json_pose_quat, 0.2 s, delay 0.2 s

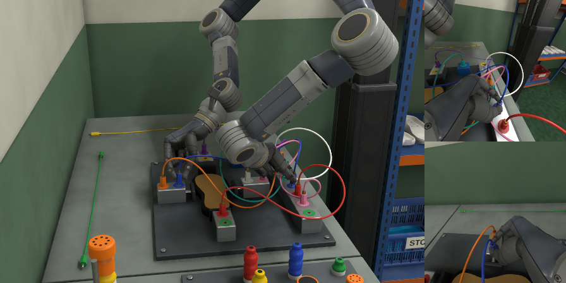R 438 255 78, 9 66 -75, 98 -17 -3, 1, tips 12 36 124, 16 58 125, 6 45 63, -10 43 56, -22 42 50. L 182 303 79, -67 -2 -74, 0 100 -2, 1, tips 15 -36 124, 20 -58 126, 6 -45 63, -10 -43 56, -22 -42 51. Base. Camera 505 1318 593, -13 -92 -38, -99 14 0
{"right": {"position": [0.438, 0.255, 0.078], "rotation": [0.239, -0.720, -0.596, -0.263], "gripper": 0.001, "thumb": [0.012, 0.036, 0.124], "index": [0.016, 0.058, 0.125], "middle": [0.006, 0.045, 0.063], "ring": [-0.010, 0.043, 0.056], "little": [-0.022, 0.042, 0.050]}, "left": {"position": [0.182, 0.303, 0.079], "rotation": [0.361, -0.003, -0.933, 0.011], "gripper": 0.001, "thumb": [0.015, -0.036, 0.124], "index": [0.020, -0.058, 0.126], "middle": [0.006, -0.045, 0.063], "ring": [-0.010, -0.043, 0.056], "little": [-0.022, -0.042, 0.051]}, "base": [0.000, 0.000, 0.000]}

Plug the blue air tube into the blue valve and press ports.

{"right": {"position": [0.436, 0.255, 0.068], "rotation": [0.247, -0.728, -0.593, -0.241], "gripper": 0.000, "thumb": [0.018, 0.066, 0.110], "index": [0.021, 0.030, 0.111], "little": [-0.021, 0.042, 0.051]}, "left": {"position": [0.183, 0.301, 0.072], "rotation": [0.388, -0.002, -0.921, 0.009], "gripper": 0.000, "thumb": [0.019, -0.067, 0.110], "index": [0.022, -0.028, 0.110], "ring": [-0.010, -0.043, 0.057]}}
